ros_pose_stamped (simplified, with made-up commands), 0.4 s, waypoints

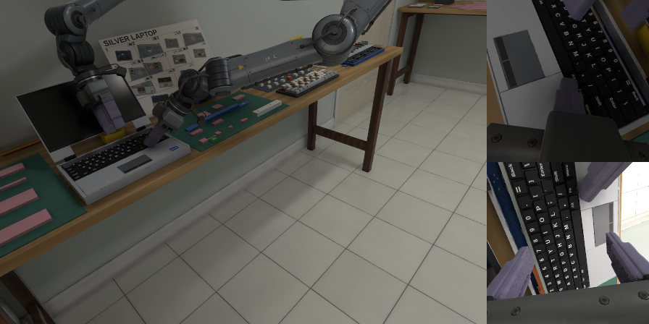R 569 -389 92, 11 42 -90, 22 87 44, 94. L 529 -305 41, 51 -52 -68, -71 -70 0, 0. Base. Camera 1021 334 446, -69 -46 -55, -51 86 -8
right_pose: {position: {x: 0.5689, y: -0.3885, z: 0.0919}, orientation: {x: 0.120, y: 0.967, z: 0.222, w: 0.027}}
right_gripper: {position: 0.0937}
left_pose: {position: {x: 0.5292, y: -0.3054, z: 0.0409}, orientation: {x: 0.846, y: -0.353, z: 0.368, w: 0.154}}
left_gripper: {position: 0.0000}
base: {forward: 0.0000, left: 0.0000, turn_left: 0.000}

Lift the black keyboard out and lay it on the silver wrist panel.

right_pose: {position: {x: 0.5697, y: -0.3863, z: 0.0893}, orientation: {x: 0.125, y: 0.965, z: 0.230, w: 0.031}}
left_pose: {position: {x: 0.5267, y: -0.2973, z: 0.0223}, orientation: {x: 0.852, y: -0.357, z: 0.352, w: 0.149}}
base: {forward: 0.0000, left: -0.0003, turn_left: 0.000}
